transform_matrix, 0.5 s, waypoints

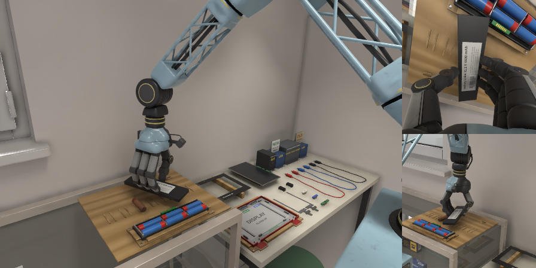R 729 89 65, -1 5 -100, -26 96 5, 43, tips 0 -35 175, 30 32 178, 0 32 178, -30 32 178. Camera 106 544 465, 65 -69 -31, -73 -69 1
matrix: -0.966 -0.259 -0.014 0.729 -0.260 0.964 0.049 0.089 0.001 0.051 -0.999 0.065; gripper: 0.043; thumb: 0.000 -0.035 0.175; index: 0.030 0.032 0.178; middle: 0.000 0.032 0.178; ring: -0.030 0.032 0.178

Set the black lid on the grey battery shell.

matrix: -0.410 -0.911 -0.050 0.681 -0.912 0.409 0.020 0.113 0.003 0.053 -0.999 0.065; gripper: 0.028; thumb: 0.000 -0.028 0.173; index: 0.030 0.028 0.177; middle: 0.000 0.027 0.177; ring: -0.030 0.027 0.177
